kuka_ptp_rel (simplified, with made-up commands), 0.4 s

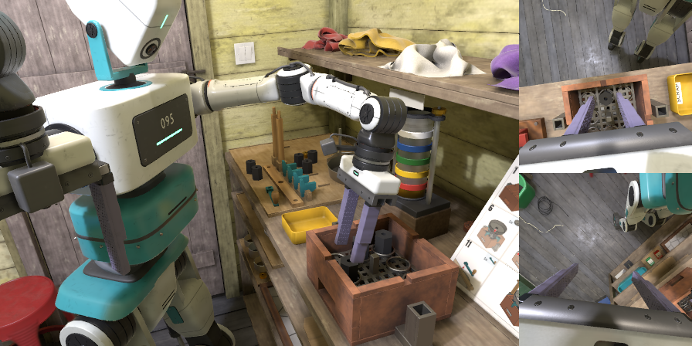R joints 42 112 -10 125 -55 107 -130, 240 -400 1137, 0 0 -100, 34 94 0, 128. L joints 97 5 -99 58 113 -88 85, 510 -12 975, -18 -13 -98, -55 84 -1, 53. Torso joints 376. Base. Camera 557 -632 1403, -30 87 -40, 95 30 -7

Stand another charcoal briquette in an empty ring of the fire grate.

R: PTP_REL {A1 0.09, A2 0.01, A3 -0.10, A4 0.01, A5 -0.01, A6 -0.01, A7 -0.03}
L: PTP_REL {A1 2.45, A2 10.99, A3 1.72, A4 13.91, A5 -0.85, A6 -4.07, A7 -5.17}
